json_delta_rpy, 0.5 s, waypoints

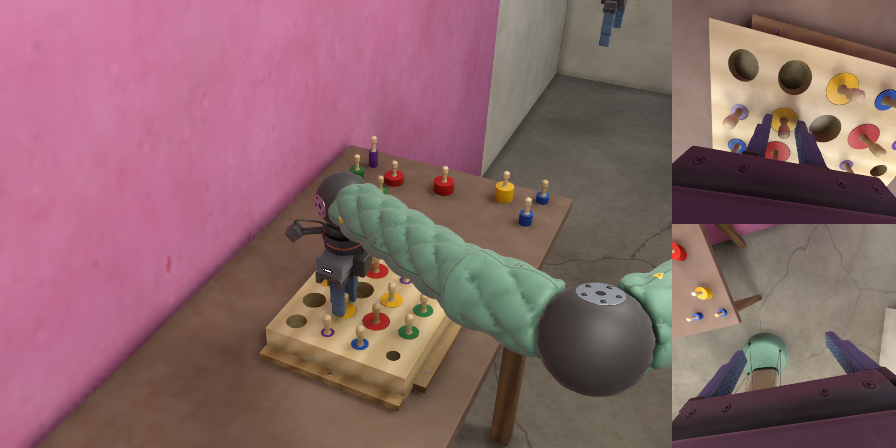R 635 -275 317, 0 0 -100, 14 -99 0, 110. L 754 552 72, 0 0 -100, 14 -99 0, 33. Camera 158 1380 942, 49 -66 -57, -81 -59 -1

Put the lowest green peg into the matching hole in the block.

{"right": {"position": {"x": 0.1, "y": 0.1, "z": 0.0}}, "left": {"position": {"x": 1.3, "y": -3.0, "z": 28.8}, "rotation": {"roll": 0.1, "pitch": -0.1, "yaw": 0.0}, "grip": 0.31}}
